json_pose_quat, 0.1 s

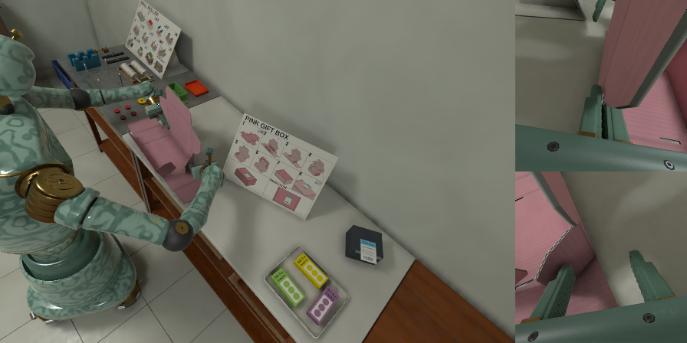R 587 -158 45, 25 78 -58, 95 -31 -1, 63. L 606 105 63, -5 -94 -35, -100 5 -2, 3. Base. Camera 122 -791 981, 53 37 -76, 71 -68 17
{"right": {"position": [0.587, -0.158, 0.045], "rotation": [0.271, -0.720, -0.523, -0.368], "gripper": 0.063}, "left": {"position": [0.606, 0.105, 0.063], "rotation": [0.409, 0.562, -0.600, 0.396], "gripper": 0.003}, "base": [0.000, 0.000, 0.000]}

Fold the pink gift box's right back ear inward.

{"right": {"position": [0.581, -0.133, 0.044], "rotation": [0.258, -0.746, -0.448, -0.420], "gripper": 0.056}, "left": {"position": [0.606, 0.105, 0.062], "rotation": [0.405, 0.564, -0.600, 0.397], "gripper": 0.000}}
